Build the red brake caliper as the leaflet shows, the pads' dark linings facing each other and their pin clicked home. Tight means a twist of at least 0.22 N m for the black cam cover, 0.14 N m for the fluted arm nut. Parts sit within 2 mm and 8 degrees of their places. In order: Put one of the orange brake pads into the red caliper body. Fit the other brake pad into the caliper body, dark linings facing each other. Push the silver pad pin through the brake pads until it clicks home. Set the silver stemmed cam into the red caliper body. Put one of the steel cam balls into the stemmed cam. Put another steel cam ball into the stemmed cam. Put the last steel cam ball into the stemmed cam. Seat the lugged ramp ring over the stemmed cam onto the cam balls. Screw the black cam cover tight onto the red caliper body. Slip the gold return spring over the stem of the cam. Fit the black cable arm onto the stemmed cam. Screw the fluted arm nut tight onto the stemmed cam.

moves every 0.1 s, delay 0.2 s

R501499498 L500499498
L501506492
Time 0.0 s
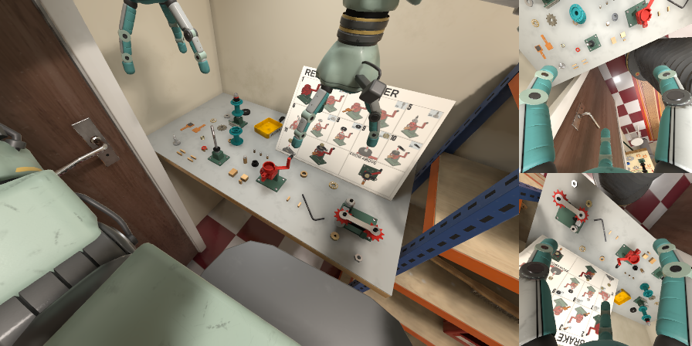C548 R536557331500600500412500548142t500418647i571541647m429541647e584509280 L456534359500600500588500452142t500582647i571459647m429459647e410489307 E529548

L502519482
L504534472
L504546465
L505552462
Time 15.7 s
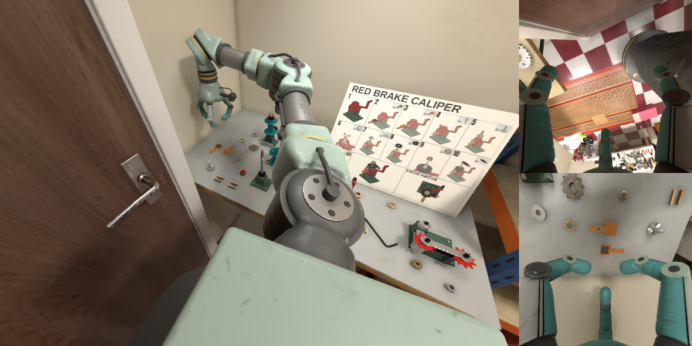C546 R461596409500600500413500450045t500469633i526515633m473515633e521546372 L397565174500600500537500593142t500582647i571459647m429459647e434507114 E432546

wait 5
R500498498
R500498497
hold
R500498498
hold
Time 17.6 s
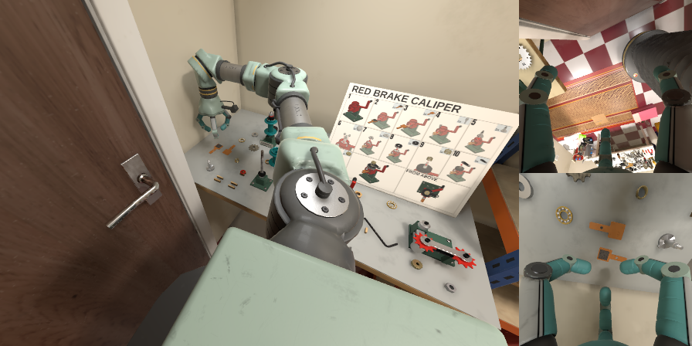C546 R459609409500600500427500432045t500469633i526515633m473515633e519550373 L397565174500600500537500593142t500582647i571459647m429459647e434507114 E432546

hold
hold
hold
hold
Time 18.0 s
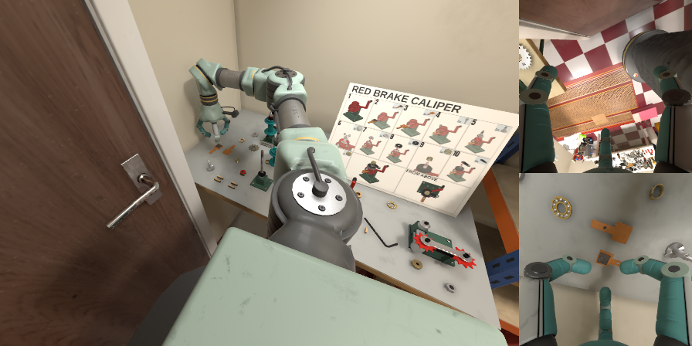C546 R458614410500600500432500426045t500469633i526515633m473515633e518552373 L397565174500600500537500593142t500582647i571459647m429459647e434507114 E432546

hold
R501509499t500499500i498499499m502499499
R501518499t500503499i494497498m506497498
R501526499t500499500i498499499m502499499
R500527499t500504498i495497498m505497498
R500524499t500501500i502501501m498501501
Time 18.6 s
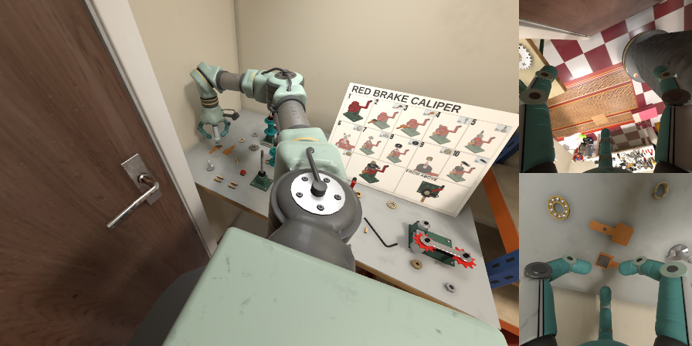C546 R458618410500600500432500426040t500470632i523514631m477514631e518553373 L397565174500600500537500593142t500582647i571459647m429459647e434507114 E432546

R500520499
R501512499t500499501
hold
hold
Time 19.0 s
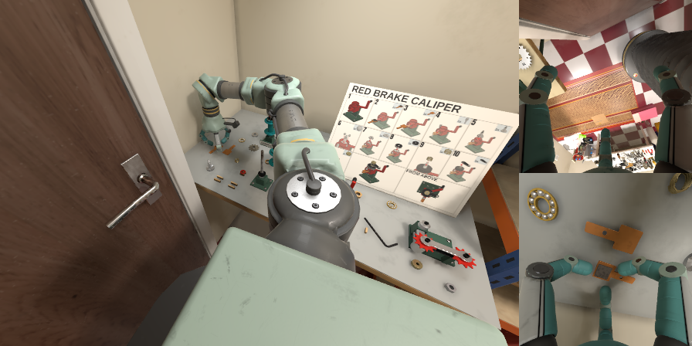C546 R458626410500600500432500426041t500471632i524514632m476514632e517557373 L397565174500600500537500593142t500582647i571459647m429459647e434507114 E432546

R501499499
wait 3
Rt500506501i496498501m504498501
hold
Rt500505500i496498500
Rt500503500i496497500m504497500
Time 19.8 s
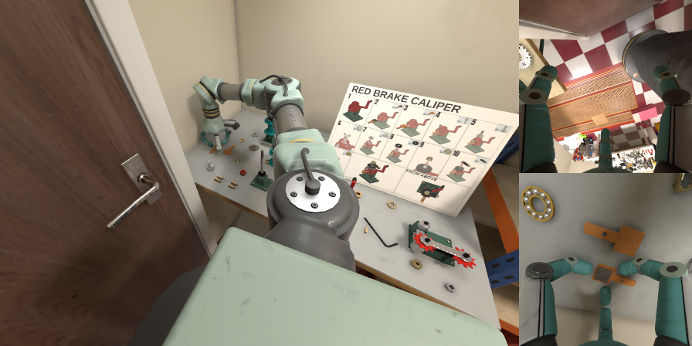C546 R458626410500600500432500426040t500472632i524514632m476514632e517557373 L397565175500600500537500593142t500582647i571459647m429459647e434507114 E432546

Rt500503500i496497500m504497500
Ri496497500m504497500
R501500499t500500498i497499498m503499498
Rt500502497i495497496m506497496
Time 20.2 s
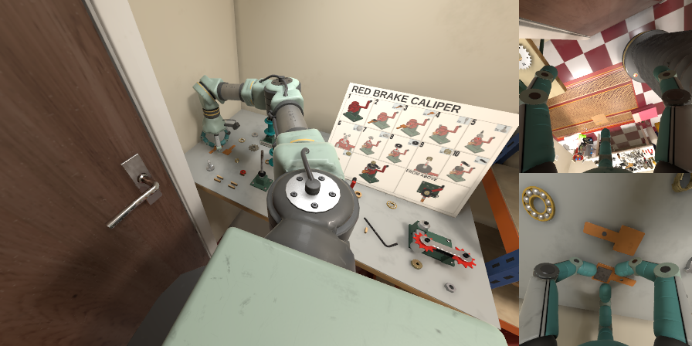C546 R458626410500600500432500426030t500477634i520511633m480511633e517557373 L397566175500600500537500593142t500582647i571459647m429459647e434507114 E432546

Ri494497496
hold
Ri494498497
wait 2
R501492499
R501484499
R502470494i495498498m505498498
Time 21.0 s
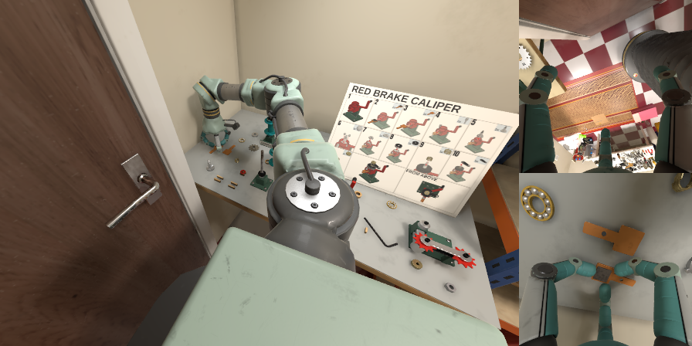C546 R458626410500600500432500426030t500477632i520511632m480511632e518557373 L397566175500600500537500593142t500582647i571459647m429459647e434507114 E432546

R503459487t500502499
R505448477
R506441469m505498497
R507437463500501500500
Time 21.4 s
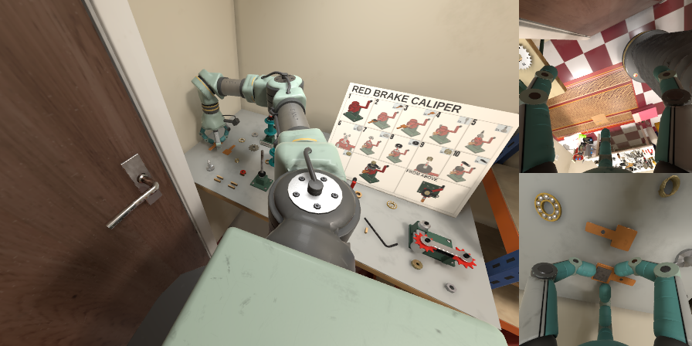C546 R459618407500600500432500426030t500477632i520511633m480511633e521553372 L397565174500600500537500593142t500582647i571459647m429459647e434507114 E432546

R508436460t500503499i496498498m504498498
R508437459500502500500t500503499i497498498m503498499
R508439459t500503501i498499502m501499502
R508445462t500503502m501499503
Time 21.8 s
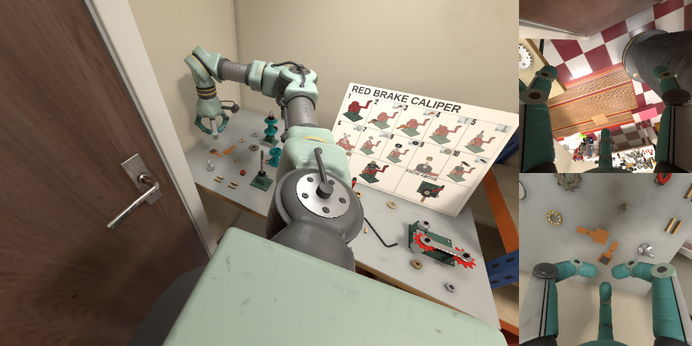C546 R460599397500600500432500427020t500480631i515508630m485509630e527548372 L397565174500600500537500593142t500582647i571459647m429459647e434507114 E432546

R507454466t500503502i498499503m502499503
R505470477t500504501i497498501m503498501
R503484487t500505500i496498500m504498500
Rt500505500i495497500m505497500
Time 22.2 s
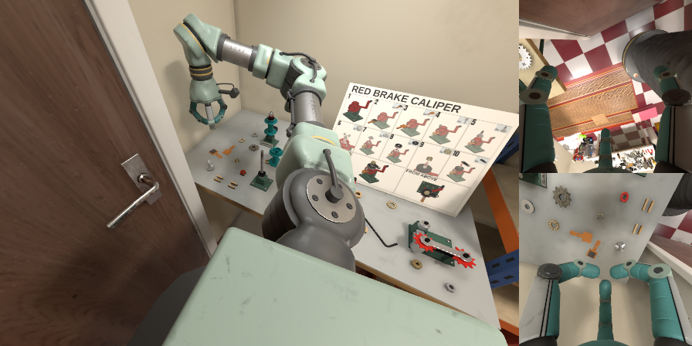C546 R463583385499600501431500428015t500483633i513507633m487507633e529545372 L397565175500600500537500593142t500582647i571459647m429459647e434507114 E432546

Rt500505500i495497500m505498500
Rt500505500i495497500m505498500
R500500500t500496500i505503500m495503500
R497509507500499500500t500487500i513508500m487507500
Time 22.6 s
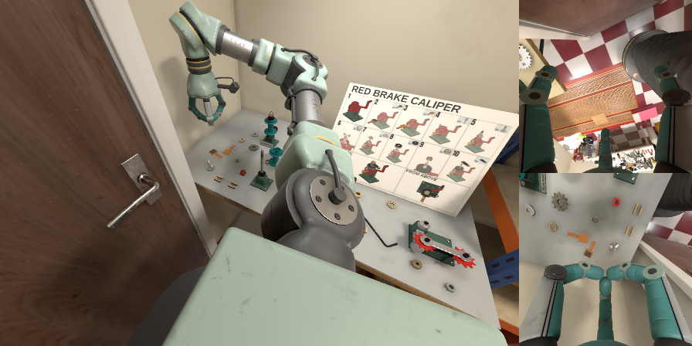C546 R463580383500600500431500428003t500490633i508504633m492505633e529544372 L397565175500600500537500593142t500582647i571459647m429459647e434507114 E432546

R493520516t500480501i519511500m481511500
R488534524500497500500t500484501i515509500
R486543529500497500500
R485549530500496500500
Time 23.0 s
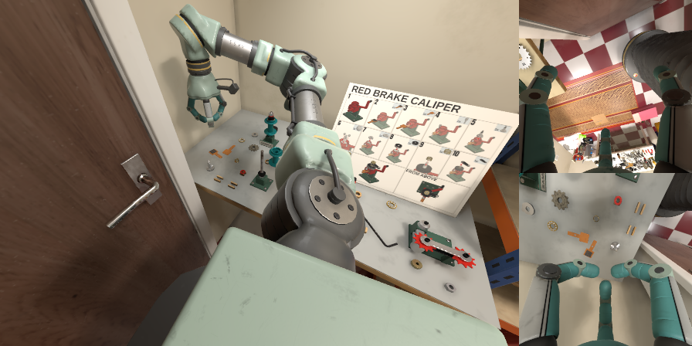C546 R461584386500600500432500427034t500475634i521512633m479512633e527546372 L397565175500600500537500593142t500582647i571459647m429459647e434507114 E432546

R486550530501496500500
R487550526t500500499
R490547522501497501500
R493541515
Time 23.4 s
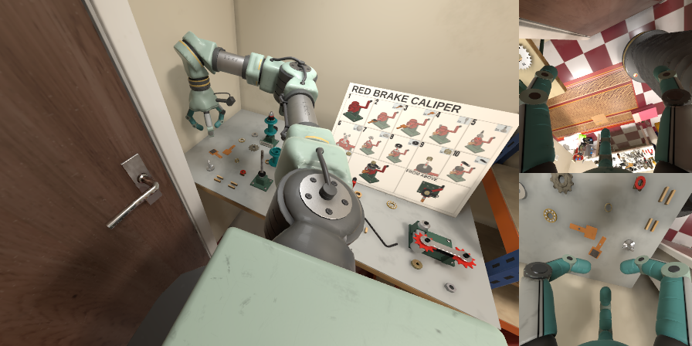C546 R457597395500600499434500425046t500469634i527516633m473516633e523549372 L397565175500600500537500593142t500582647i571459647m429459647e434507114 E432546

R497533508
R500521502
hold
R501503499
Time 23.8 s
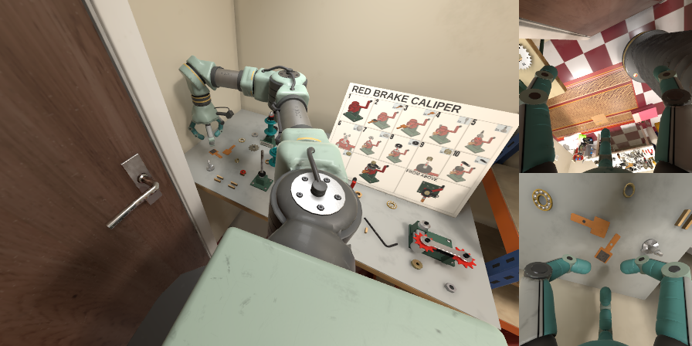C546 R454612401500600500436500423046t500469633i527516633m473516633e519554373 L397565174500600500537500593142t500582647i571459647m429459647e434507114 E432546

hold
hold
hold
hold
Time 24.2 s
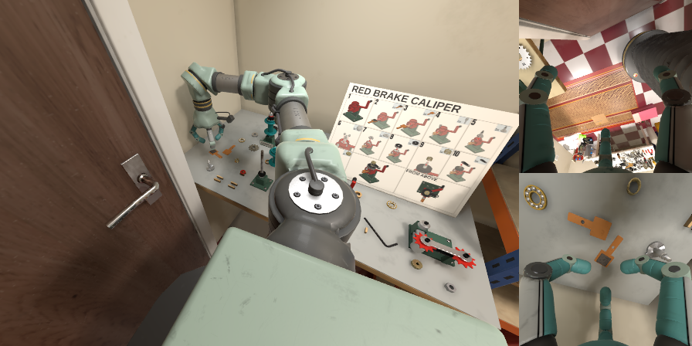C546 R454615401500600500436500423046t500469633i527516633m473516633e520554373 L397565174500600500537500593142t500582647i571459647m429459647e434507114 E432546

R501508500
R500518500
R500526501
R500528501
R500524500
